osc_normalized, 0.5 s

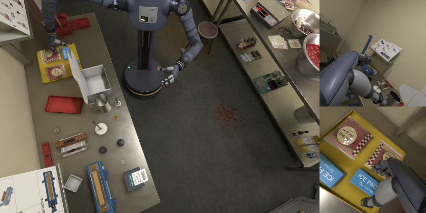R 202 -671 931, -4 41 -91, 39 -83 -40, 77, tips 15 1 125, 21 93 126, 4 93 125, -12 94 122, -27 95 107. L 560 77 1169, 20 -97 -17, -94 -15 -29, 96, tips 15 12 123, 21 -106 124, 4 -106 125, -13 -107 122, -28 -104 102. Base. Camera 1079 -51 2062, -33 12 -94, 4 99 11

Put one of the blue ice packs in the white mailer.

[-0.017, -0.002, -0.037, -0.414, 0.251, -0.018, -0.60, 0.000, 0.000, 0.000, 0.000, 0.000, 0.000, 0.000, 0.000, 0.000, 0.000, 0.000, 0.000, 0.000, 0.000, 0.000, 0.000, 0.000, 0.000, 0.000, 0.000, 0.000, -1.00, 0.000, 0.000, 0.000, 0.000, 0.000, 0.000, 0.000, 0.000, 0.000, 0.000, 0.000, 0.000, 0.000, 0.000, 0.000, 0.000, 0.000, 0.000]
